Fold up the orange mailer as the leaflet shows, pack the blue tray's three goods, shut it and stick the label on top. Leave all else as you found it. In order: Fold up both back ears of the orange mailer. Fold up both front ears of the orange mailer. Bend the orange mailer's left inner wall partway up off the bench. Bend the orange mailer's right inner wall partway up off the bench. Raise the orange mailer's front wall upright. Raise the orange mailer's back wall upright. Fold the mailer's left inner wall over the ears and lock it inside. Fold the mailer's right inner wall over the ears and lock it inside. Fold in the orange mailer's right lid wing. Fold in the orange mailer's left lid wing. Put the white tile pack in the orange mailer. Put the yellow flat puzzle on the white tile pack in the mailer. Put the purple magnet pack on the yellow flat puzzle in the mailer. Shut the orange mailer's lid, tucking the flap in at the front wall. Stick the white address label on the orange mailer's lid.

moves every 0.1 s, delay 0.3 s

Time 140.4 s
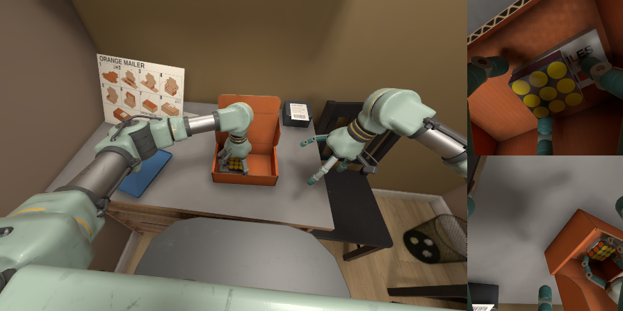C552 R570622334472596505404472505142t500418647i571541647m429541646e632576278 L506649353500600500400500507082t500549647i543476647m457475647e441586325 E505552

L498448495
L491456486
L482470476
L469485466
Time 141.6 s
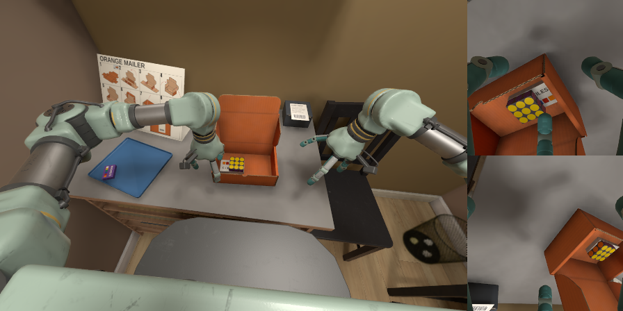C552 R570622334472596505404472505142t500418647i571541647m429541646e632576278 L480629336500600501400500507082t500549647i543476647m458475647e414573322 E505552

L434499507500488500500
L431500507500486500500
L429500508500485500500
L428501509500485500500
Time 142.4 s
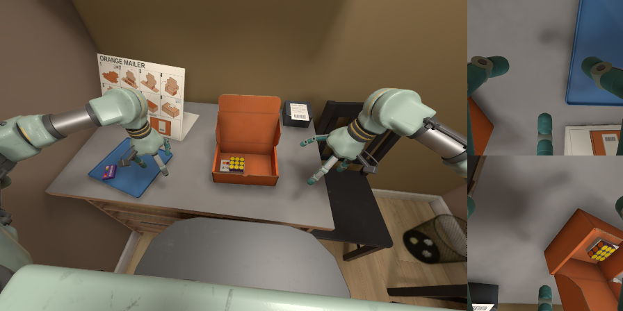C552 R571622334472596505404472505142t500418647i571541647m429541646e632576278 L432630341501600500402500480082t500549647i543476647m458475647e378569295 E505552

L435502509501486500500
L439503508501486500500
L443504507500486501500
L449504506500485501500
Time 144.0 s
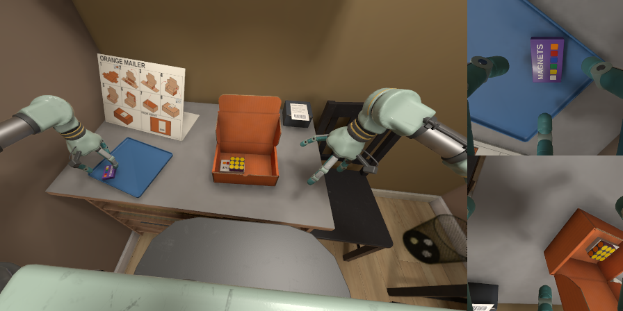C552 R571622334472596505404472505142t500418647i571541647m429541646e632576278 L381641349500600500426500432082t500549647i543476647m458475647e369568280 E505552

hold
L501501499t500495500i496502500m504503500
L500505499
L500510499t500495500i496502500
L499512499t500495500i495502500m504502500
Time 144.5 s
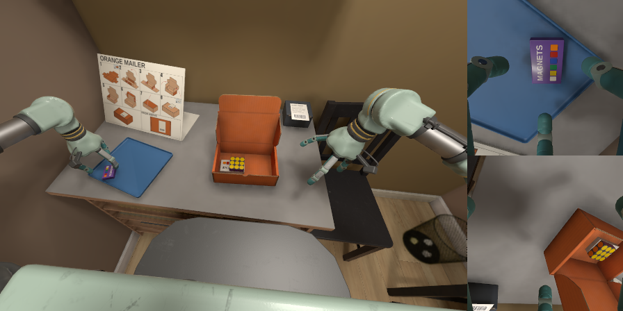C552 R571622334472596505404472505142t500418647i571541647m429541646e632576278 L381641348500600500426500432082t500549647i543476647m458475647e369569280 E505552

L500514499t500497499i496502499m504502499
L500514499t500492499i490505498m510506498
L501514499t500497499i497502499m504502499
L501515499t500500501i501500500m499500500
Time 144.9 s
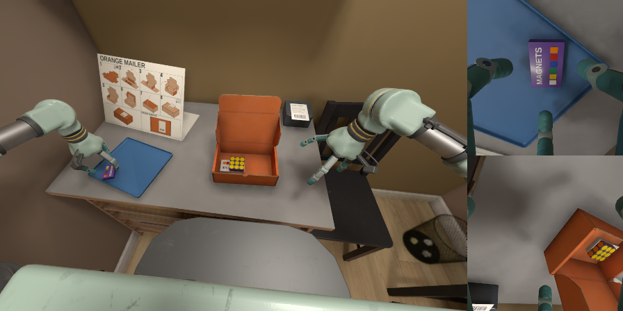C552 R571622334472596505404472505142t500418647i571541647m429541646e632576278 L381644348500600500426500432073t500544647i538478647m461478647e369570280 E505552

L501512499t500503501
L500507499m497498501
hold
hold
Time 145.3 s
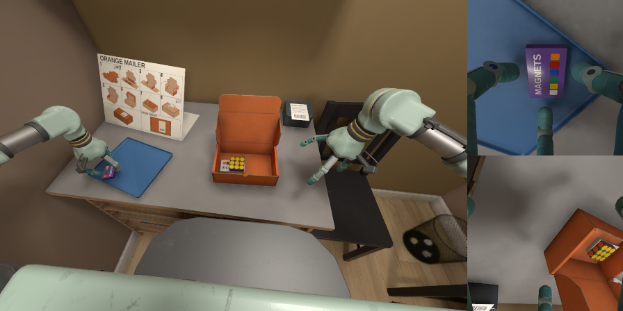C552 R571622334472596505404472505142t500418647i571541647m429541646e632576278 L381650349500600500426500432061t500539646i533481646m467481646e370572281 E505552

Lt500496500i497502500m503502500
Lt500488500i490505500m510506500
Lt500488500
Lt500489500i490505500m510506500
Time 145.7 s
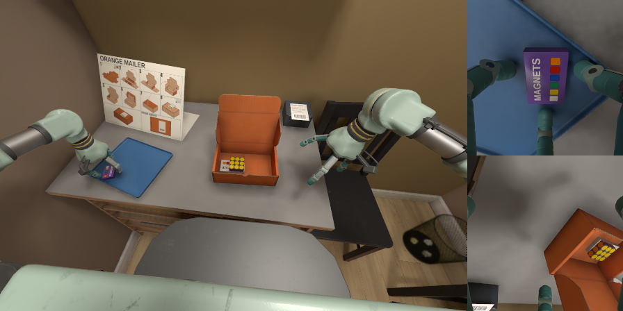C552 R571622334472596505404472505142t500418647i571541647m429541646e632576279 L381652349500600500426500432066t500541647i536480646m465480646e370573281 E505552

Lt500495499i494503499m506503499
Lt500491497i489507496m510506496
Lt500487494i485511493m514508493
Lt500487495m513507494
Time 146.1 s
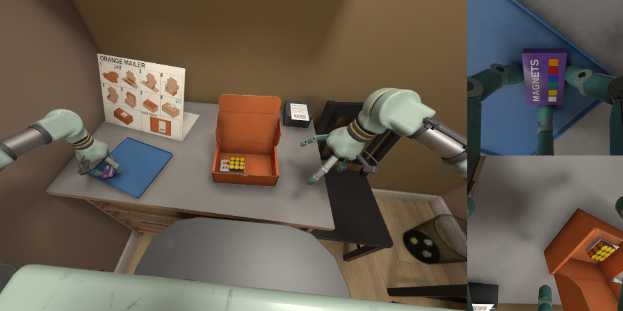C552 R571622334472596505404472505142t500418647i571541647m429541646e632576279 L380652349500600500426500432044t500530647i526484647m475486647e370573281 E505552

L501499499t500486495i484511493m513507494
Lm513507495
L501499499i485512493
hold
hold
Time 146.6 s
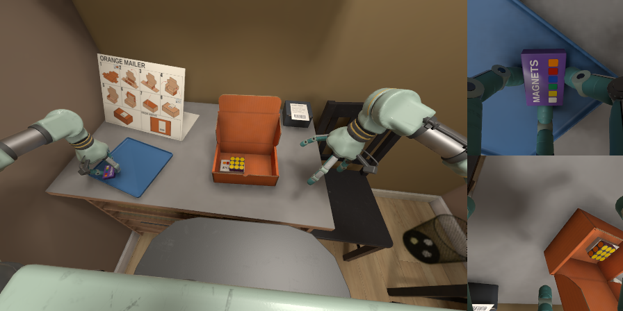C552 R571622334472596505404472505142t500418647i571541647m429541646e632576278 L381652349500600500426500432040t500528646i525484646m478487645e370573281 E505552

hold
L501498499
L501492499
L501485499
L500475499
L500470499
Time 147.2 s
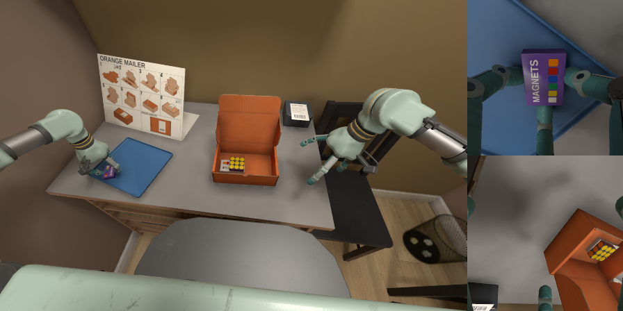C552 R571622334472596505404472505142t500418647i571541647m429541646e632576278 L381652349500600500426500432039t500528646i525484646m478487645e370573281 E505552

L500475499
hold
Li485513493m512507495
hold
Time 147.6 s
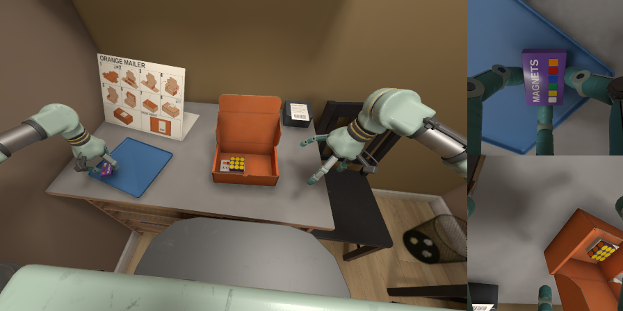C552 R571622334472596505404472505142t500418647i571541647m429541646e632576278 L381646349500600500426500432039t500528646i525484646m478487645e369570280 E505552

hold
hold
hold
L502498498
hold
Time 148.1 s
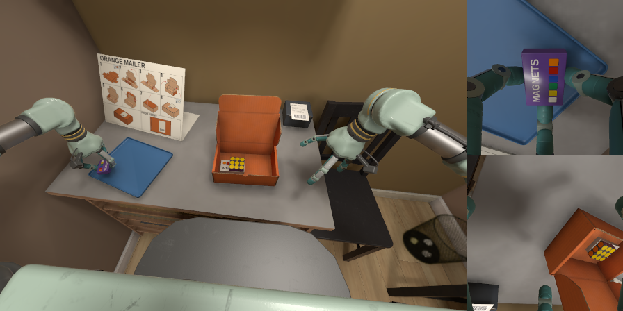C552 R571622334472596505404472505142t500418647i571541647m429541646e632576278 L381643349500600500426500432039t500528646i525485646m478487645e369569280 E505552

L502499498
hold
hold
L507495498500507500500i485513493m511507496
L513491498500515500500
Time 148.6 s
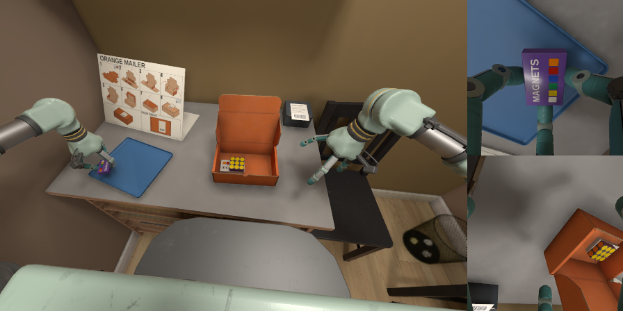C552 R571622334472596505404472505142t500418647i571541647m429541646e632576278 L381643348500600500426500432039t500528646i525485646m478487645e369569280 E505552

L518488498500521500500
L521488497500522500500
L524489496500523500500
L526489496500523500500
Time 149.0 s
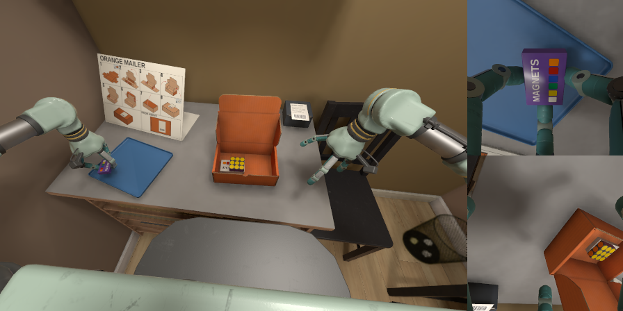C552 R571622334472596505404472505142t500418647i571541647m429541646e633576278 L383641348500600500420500440039t500528646i525485646m478487645e369569280 E505552

L528489496500523500500
L529490496500523500500
L531490495500522500500
L533491495500522500500
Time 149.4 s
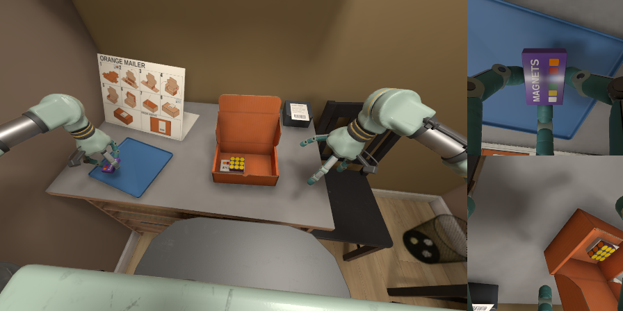C552 R571622334472596505404472505142t500418647i571541647m429541646e632576278 L391638347500600500407500463039t500528646i525485646m478487645e369569281 E505552

L535491494500522500500
L536491494500523500500
L538492494500523500500
L539492494500523500500
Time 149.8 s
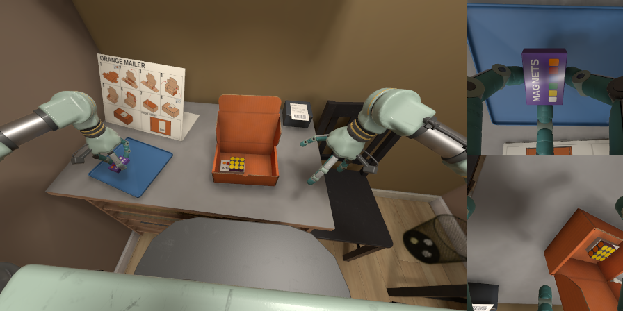C552 R571622334472596505404472505142t500418647i571541647m429541646e632576278 L403635346500600500400500492039t500528646i525485646m478487645e371569283 E505552

L540493494500523500500
L542493493500522500500
L543493493500522500500i485514493m510508496
L544494493500522499500
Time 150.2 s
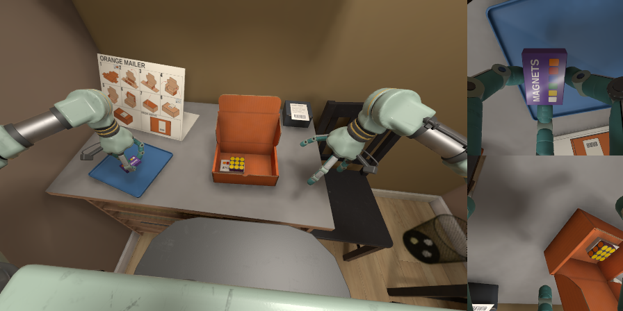C552 R571622334472596505404472505142t500418647i571541647m429541646e632576278 L416633344500600500402500518039t500528646i525485646m478487645e373570288 E505552

L545494493500523499500
L546495493500523500500
L547495492500523500500
L548495492500523500500
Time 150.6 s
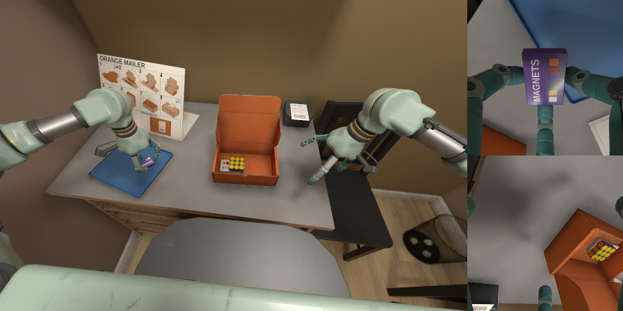C552 R571622334472596505404472505142t500418647i571541647m429541646e632576278 L430631343500600500410500543039t500529646i525485646m478488646e378572294 E505552

L548495492500522500500
L549496492500522500500
L549497492500522500500
L550497492500523500500
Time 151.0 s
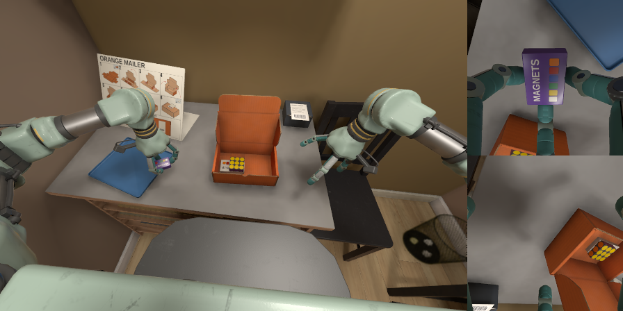C552 R571622334472596505404472505142t500418647i571541647m429541646e632576278 L446630340500600500425500566039t500529646i525485646m478488646e386573303 E505552

L551498492500523500500
L552498492500521499500
L556498490500515499500m509506496e548506526
L560498489e552507525
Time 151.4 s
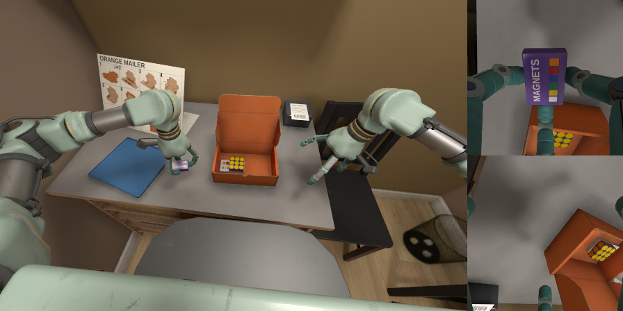C552 R570622334472596505404472505142t500418647i571541647m429541646e632576278 L461630338500600500442500581039t500529646i525485646m478488646e395574310 E505552

L563498490
L562499494
L559499508
L554499524
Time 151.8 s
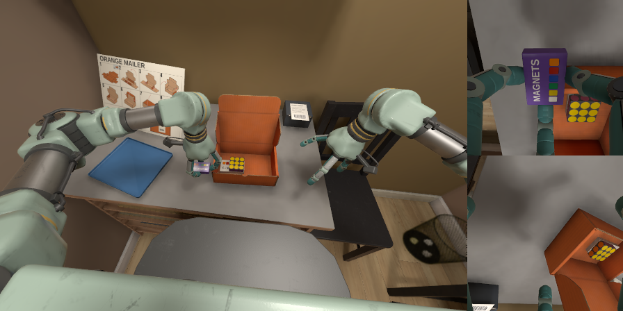C552 R570622334472596505404472505142t500418647i571541647m429541646e632576278 L483629335500600500456500590039t500529646i525485646m478488646e414577321 E505552

L544500537
L533502542
L520506536e531512501
L510511526
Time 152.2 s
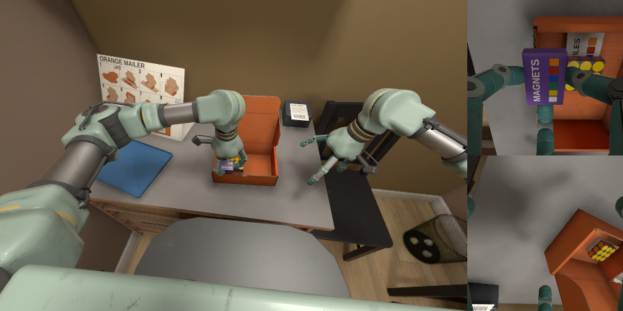C552 R570622334472596505404472505142t500418647i571541647m429541646e632576278 L501630341500600499456501590039t500529646i525485646m478488646e433576327 E505552

L503519514501500500500
L500523507
L499524501i485515492
L499522500
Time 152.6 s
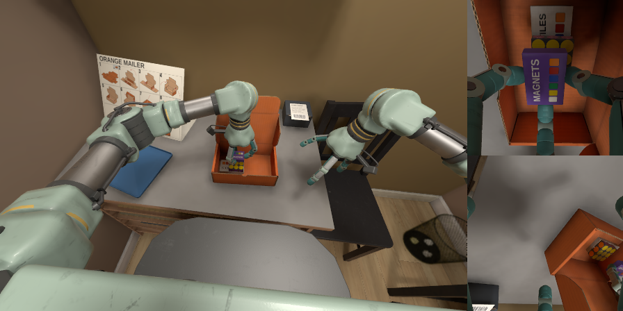C552 R570622334472596505404472505142t500418647i571541647m429541646e632576278 L507633352500600499456501590039t500529646i525485646m478488646e441580327 E505552

L499518499
L499515499
hold
hold
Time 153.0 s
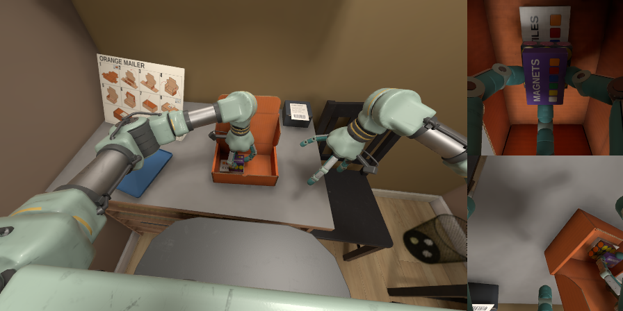C552 R570622334472596505404472505142t500418647i571541647m429541646e632576278 L507640353500600500456500590039t500529646i525486646m478488646e442584325 E505552

hold
L499499499
hold
Lm508506497
hold
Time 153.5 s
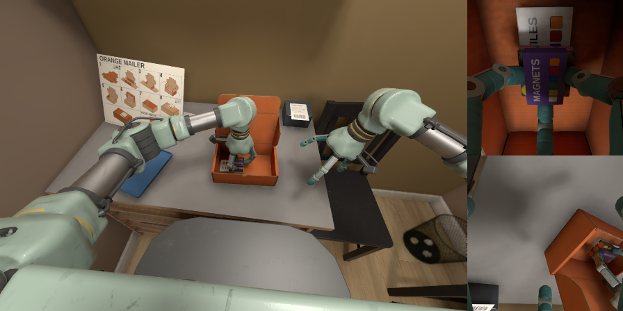C552 R570622334472596505404472505142t500418647i571541647m429541646e632576278 L507644353500600500456500590040t500529646i525486646m478488646e442587324 E505552

hold
L498499499
L497499499
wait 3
R499498501t500505500i497498500m504498500 Lt500489496i489510495m506505498
R500498502t500513500i490494500m511494500 Lt500496499i496504499m502502499
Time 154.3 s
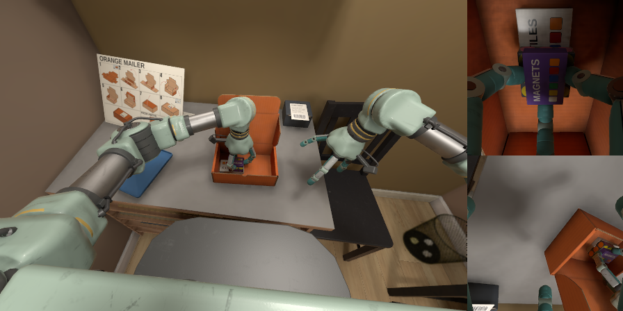C552 R570622334472596505404472505142t500418647i571541647m429541646e632576278 L507644353500600500456500590040t500529646i525486646m478488646e442587324 E505552

R500499504500500501500m510494500 Lt500501500i501500500m499500500
R500499504t500510500i491495500m509494500 Lt500502500i502499500m498499500
R499499504t500506500i491495500m509494500 Lt500503500i503499500m497498500
R499499504499500501500t500505500i491494500m510494500 L499498499t500504500i503499500m496498500
R498499503t500505500i491495500m510495500 L499492498t500513500i512494500m488493500
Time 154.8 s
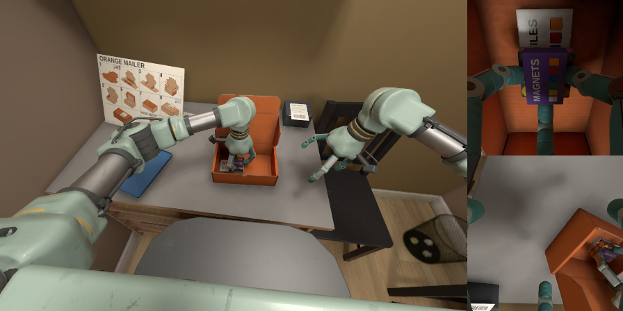C552 R570622335472596505404472505127t500429647i562536647m438536647e632576279 L507644353500600500456500590041t500530647i526485646m477487646e442587324 E505552

R498499503t500505500i491495500m510495500 L499484498t500523500i520489500m482489501
R497499503500500501500t500507500i491495500m510495500 L499471497t500517499i514491500
R497499503t500508500i491495500m504498500 L499463497500499500500t500508500i507495500
R497499503t500508500i496498500m504497500 L499461497500496500500
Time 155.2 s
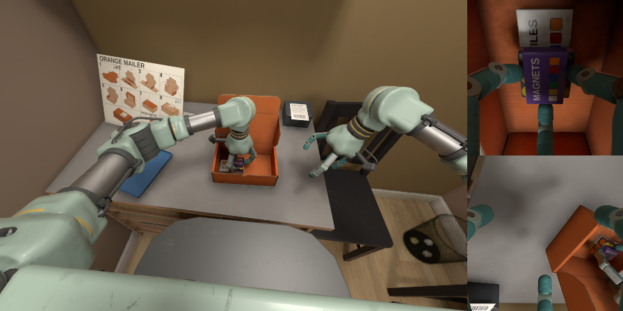C552 R570622337471595504405470505104t500437647i552530647m450529647e631576280 L507643352500600500456500590058t500538647i533482646m470483646e442586325 E505552

R497500503500500501500t500508500i497498500 L499466498500492500500
R497500503t500499500i496497499m505497499 L500472498500486499500
R496500502t500511499i480488496m520488496 L501476498500482499500
R495500502500500501500t500504500i499500500m501500500 L502480497500479499500
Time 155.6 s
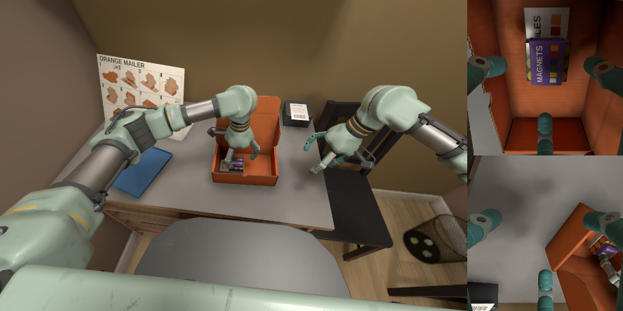C552 R570622338470595504405470505088t500445647i543525647m456526647e630577280 L507633352500600500454500589085t500551646i544475646m457476647e441579327 E505552

R495500502t500514498i489494498m511494498 L503482497501478500500
R495500502500500501500t500498500i510506501m490506501 L504483497501478500500e505485503
R495500502t500497500 L505484497501478499500e504489502
R494500502500500501500i509505501m491505501 L505486496500478499500e505489502
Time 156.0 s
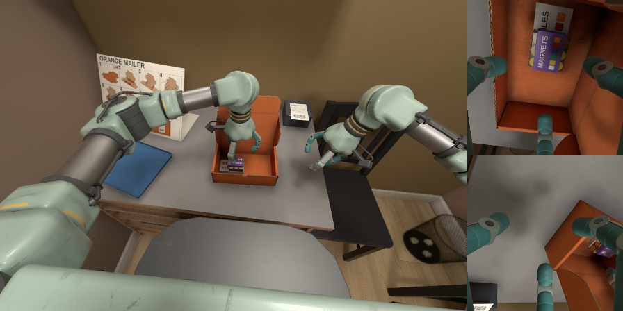C552 R569623339469595504405468505067t500454647i534520646m467519646e629578281 L507624351501600501436500577085t500551647i544475646m457475647e440570329 E505552

R494500503 L505487496500478499500
R494500502 L505487496501478499500
R494501502500500501500 L506488497501479499500
R493501502 L506488497501479499500
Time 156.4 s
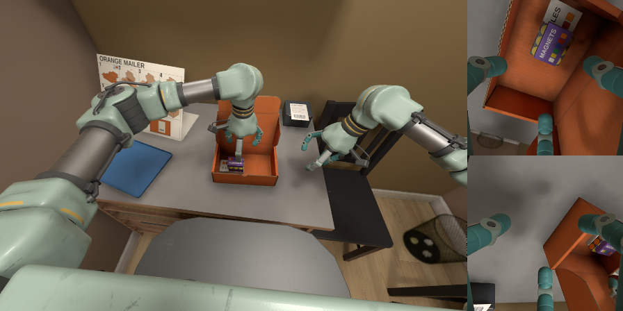C552 R568623340468595504406468505078t500453646i540523646m460523646e628578282 L509620351501600502421500561085t500551647i544475646m457475647e441566330 E505552

R493501502 L506488497500478499500
R493501502500500501500 L505487496500478500500
R493501502 L505486496501478499500
R493501502499500501500 L505485496501478500500
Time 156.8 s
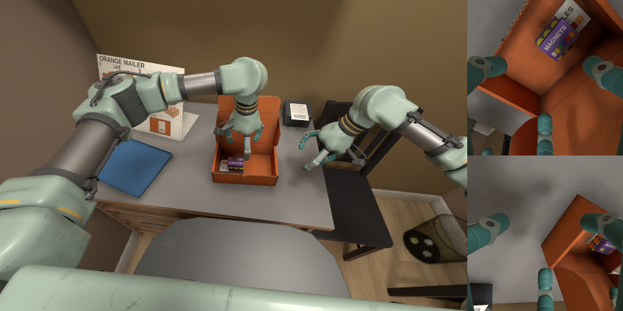C552 R566624341467594504406466505080t500452646i541524647m459524646e627579283 L511616350501600503408500539085t500551647i544475646m457475647e442561330 E505552

R492501502 L505484497501478499500
R492501501500500501500 L504483497500478499500
R492501501500500501500 L503481498501479499500
R492502501 L502479497501479499500
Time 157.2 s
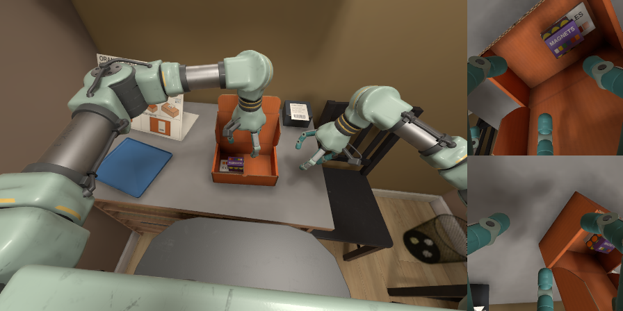C552 R563625342465594503406465505080t500452646i541524647m459524646e625580285 L514612349501600504401500511085t500551647i544475646m457475647e445553331 E505552

R492502502500500501500 L501477498501479499500
R491502502 L500473498501479499500
R491501502500500501500 L499467499501481499500
R491501502 L497454502501484499500e502468495
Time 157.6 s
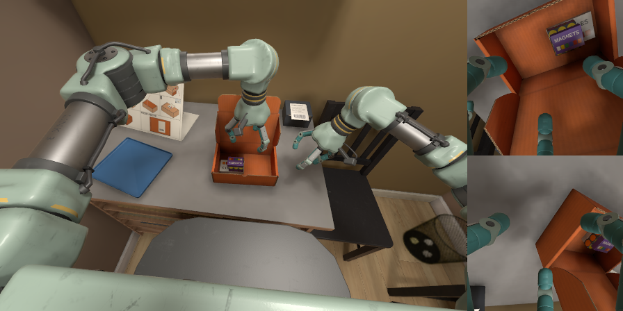C552 R561625343465593503407464505080t500452646i541524647m459524646e624581286 L515607349501600505401501489085t500551647i544475646m457475647e446547331 E505552

R491502501500500501500 L495444505502487499500
R491502501 L493445508502489499500
R491503501 L492455511502491499500
R490504501 L493470518
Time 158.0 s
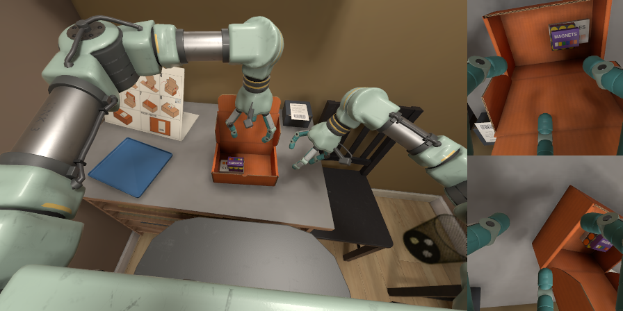C552 R559626344463593503407463506080t500452646i541524647m459524646e623582287 L515596349500600506406502467085t500551647i544475646m457475647e446537329 E505552

R488506501 L496482526501497500500
R486508501 L499490537
R485509501 L502494546
R485509500 L504496552
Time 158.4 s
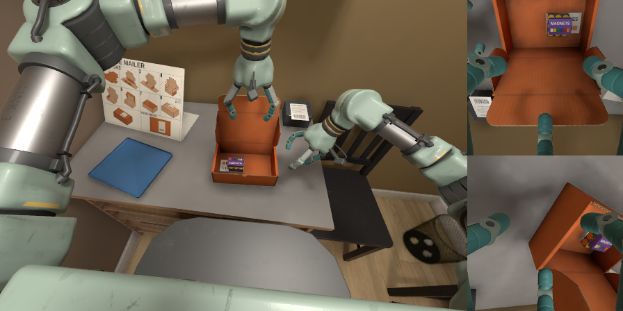C552 R556628345463593503407463506080t500452646i541524647m459524646e621583289 L513581353501600508410504456085t500551647i544475646m457475647e445527327 E505552

R485509499 L505497555
R488507499 L504498543
L501499525
hold
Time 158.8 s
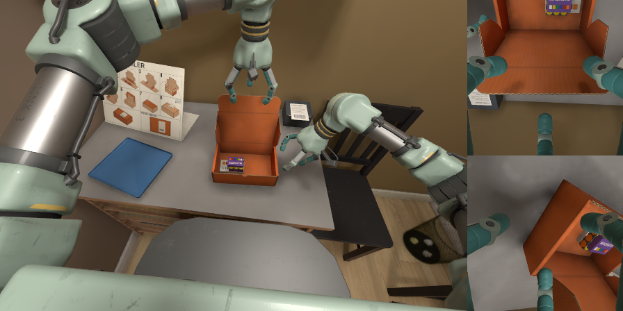C552 R552631345463593503407463506080t500452646i541524647m459524646e618586290 L514578367500600508411504455085t500551647i544475646m457475647e453528327 E505552

hold
hold
hold
hold
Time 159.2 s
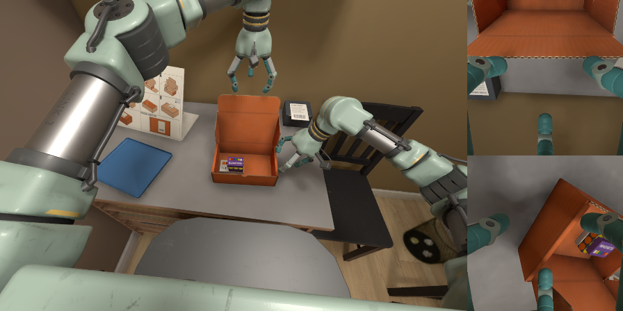C552 R549634345463593503407463506080t500452646i541524647m459524646e616587291 L515578379500600508411504456085t500551647i544475646m457475647e462531327 E505552

hold
R499503498 L499503500
R499507498 L499506500
R499511498e495512498 L499509500
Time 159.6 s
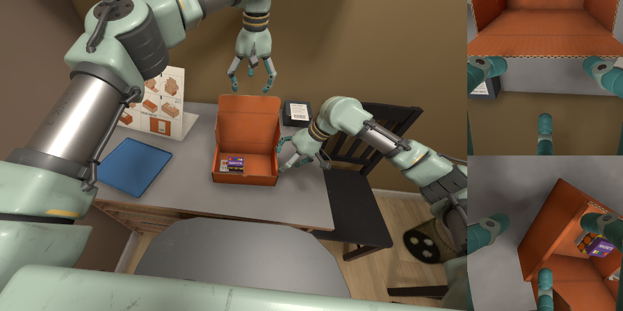C552 R549633345463593503407463506080t500452646i541524647m459524646e617587291 L515578379500600509411504456085t500551647i544475646m457475647e462531327 E505552

R499512499 L499509499
R499512499 L499508498
R499511499500501500500 L498506496
R499511498 L498504491
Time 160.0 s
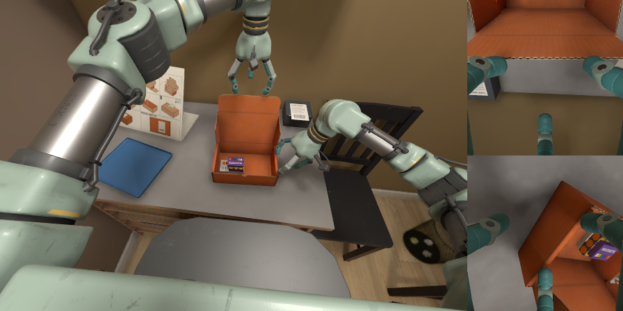C552 R549636345463593503407463506080t500452646i541524647m459524646e616589291 L515580379500600509411504456085t500551647i544475646m457475647e462532327 E505552

Ri499498501m499499501 L497504486
L496505482i501500501
Ri499496502 L496507479
R498509499m499497501 L496509478i502500501
